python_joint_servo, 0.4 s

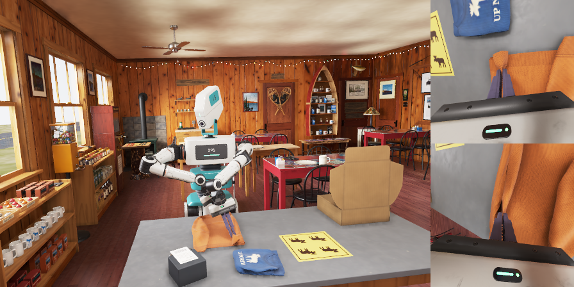R joints 88 30 -110 117 -107 41 91, 366 38 42, 6 51 -86, 3 -86 -51, 3. L joints 90 -13 -122 37 -81 80 51, 595 39 41, 13 31 -94, 4 -95 -30, 5. Torso joints 355. Base. Camera 1903 -193 672, -98 12 -13, 13 99 -4
right.servo_j([1.528, 0.516, -1.926, 2.036, -1.865, 0.715, 1.591])
right.gripper.move(0.003)
left.servo_j([1.576, -0.233, -2.129, 0.641, -1.418, 1.398, 0.892])
left.gripper.move(0.005)
torso.move(0.355)
base.move(0.000, 0.000, 0.000)

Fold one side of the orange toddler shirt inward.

right.servo_j([1.514, 0.546, -1.934, 2.045, -1.882, 0.688, 1.576])
right.gripper.move(0.001)
left.servo_j([1.546, -0.250, -2.089, 0.607, -1.471, 1.410, 0.892])
left.gripper.move(0.003)
